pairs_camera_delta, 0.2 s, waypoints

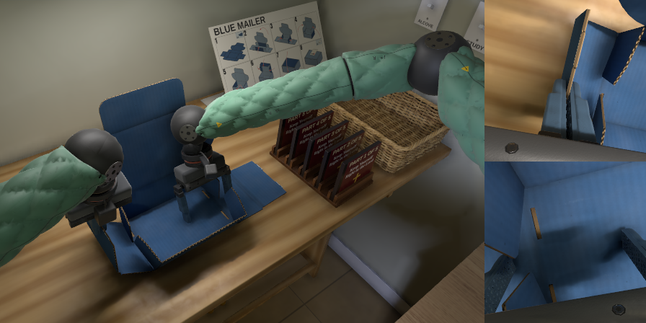R -81 105 965, 14 88 46, -78 38 -49, 110. L -274 123 773, -23 62 75, 78 -35 52, 2. Base. Camera 751, 7 -74 -67

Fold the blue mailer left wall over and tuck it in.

R: position x=+0 y=+12 z=+7 rotation rx=-0.3 ry=+0.0 rz=-0.4 | L: position x=+18 y=-19 z=+3 rotation rx=+1.8 ry=+1.6 rz=-1.6 grip=+16
